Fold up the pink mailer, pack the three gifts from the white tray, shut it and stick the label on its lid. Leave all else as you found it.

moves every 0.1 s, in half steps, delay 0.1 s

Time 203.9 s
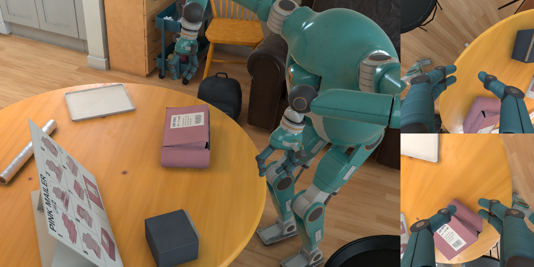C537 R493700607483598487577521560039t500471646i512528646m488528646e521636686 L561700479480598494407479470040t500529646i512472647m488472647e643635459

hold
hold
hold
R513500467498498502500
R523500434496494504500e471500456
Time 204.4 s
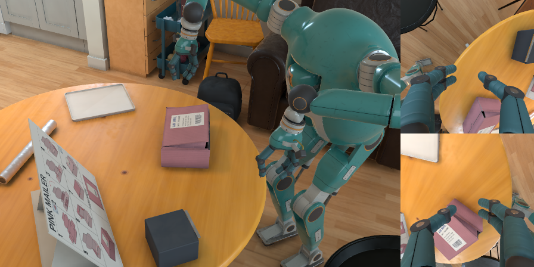C537 R494700604483598486577522560039t500471646i512528646m488528646e520636684 L561700479480598494407479470040t500529646i512472647m488472647e643635459

R528500420496494506500e468498445 Le500490502
R528500424494494506500e470502444
R525502430494494506500e474502448
R523502436494494506500e476506446
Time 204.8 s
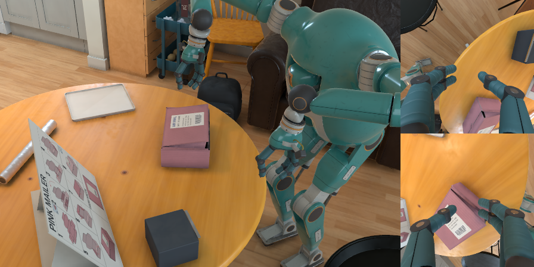C537 R500700587480596482573527563039t500471646i512528646m488528646e513637672 L561700479480598494407479470040t500529646i512472647m488472647e643633459

R523500436494494506500e480504448
R523502436494494506500
R528504424493492508500
R531502414491490509500
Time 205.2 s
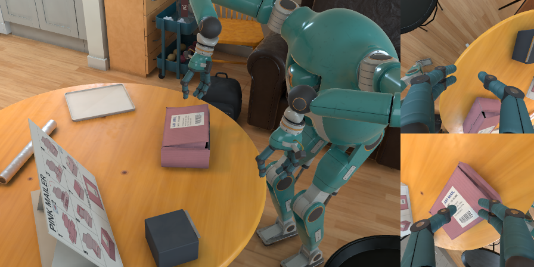C537 R505700572476594476568534565039t500471646i512528646m488528646e508638659 L561700479480598494407479470040t500529646i512472647m488472647e643633459

R528504424489490511500
R523504442489490511500
R515506463489490511500
R510512481491490509500
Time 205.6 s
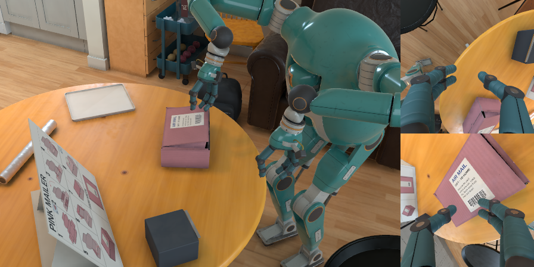C537 R510701558471590467560544567039t500471646i512528646m488528646e506641648 L561700479480598494407479470040t500529646i512472647m488472647e643633459

R505532492496494506500e496514500
R502548498498498502500e496522498
R500546500e496524498
R500534500
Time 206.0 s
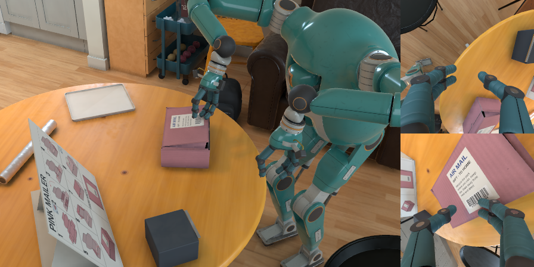C537 R511709557469588464557547567039t500471646i512528646m488528646e505645647 L561700479480598494407479470040t500529646i512472647m488472647e643633459

R500528502
R500518502
R500512500m500501501
R500504500i500500501
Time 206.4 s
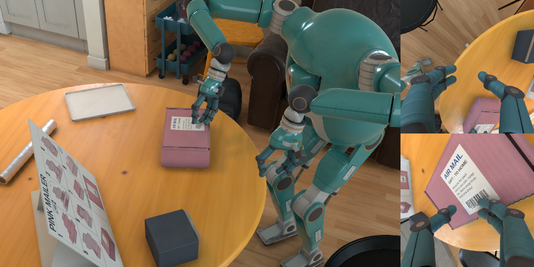C537 R511714557469588464557547567039t500471646i512527646m488527646e505648647 L561700479480598494407479470040t500529646i512472647m488472647e643633459

hold
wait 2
R500506500
R500510500i500501500
R500510500
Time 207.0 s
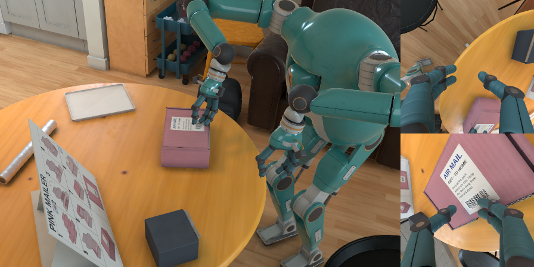C537 R511714557469588464557547567039t500471646i512527647m488528647e505648647 L561700479480598494407479470040t500529646i512472647m488472647e643633459

R498508500
R498510500
R498512500i500503501m500502501
R498512498i500504501m500503501
R498512498
Ri500505501m500504501
hold
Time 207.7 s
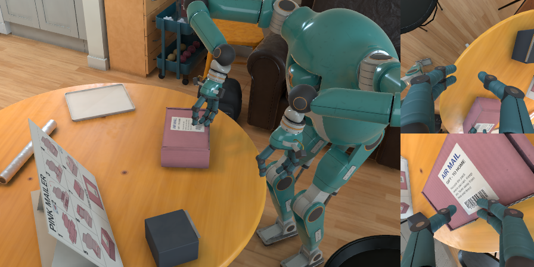C537 R511715557469588465557547568037t500471646i512525645m488526646e505649647 L561700479480598494407479470040t500529646i512472647m488472647e643634459

Ri500506502m500505502
Ri500507502m500506502
R498502500500500500500
R498504500i500508502m500506502
Ri500507502m500506502
R500506500498500500500
